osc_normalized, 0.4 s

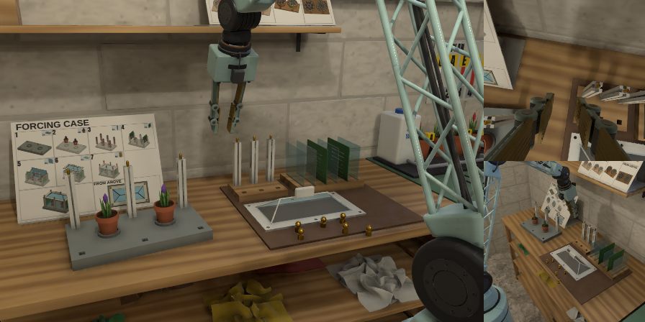R 727 -378 256, 28 -20 -94, -62 -78 -2, 38. Camera 74 658 550, 47 -83 -32, -87 -49 1

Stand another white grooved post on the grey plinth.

[-0.089, -0.374, -0.142, 0.000, -0.002, -0.043, 0.57]
